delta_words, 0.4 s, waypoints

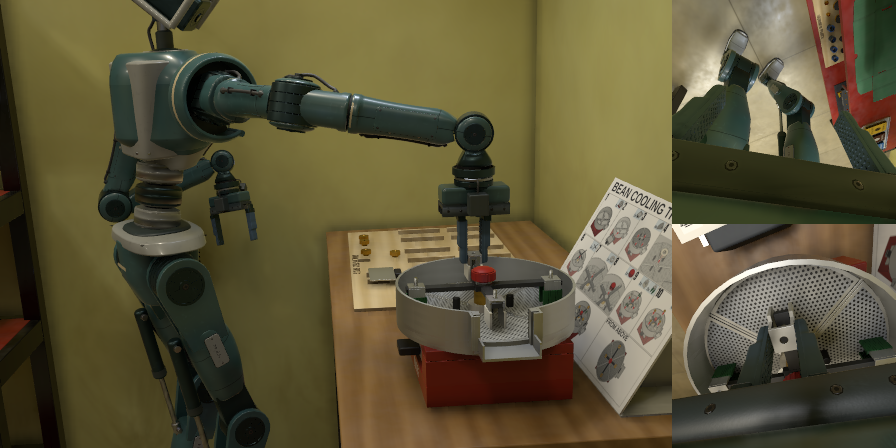R 214 368 1228, -1 100 0, 100 1 3, 23. L -293 512 1968, 13 97 -20, 83 -22 -52, 110. Base. Camera 549, -1 24 97, 100 5 0

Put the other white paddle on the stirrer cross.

R down 10 close 12
